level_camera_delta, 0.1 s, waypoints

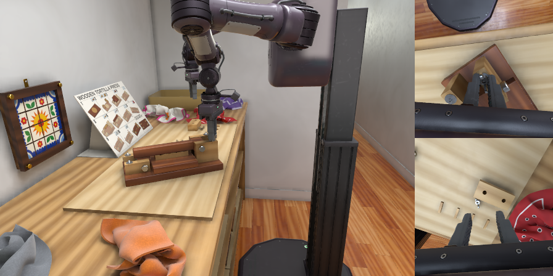R -82 270 1457, 0 100 0, -32 0 95, 38. L 5 329 990, 0 100 0, -38 0 -93, 12. Base. Camera 1279, -1 32 95, 100 4 0

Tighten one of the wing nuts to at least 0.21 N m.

R500500499500501500500 L500500500500533500488 B500500500
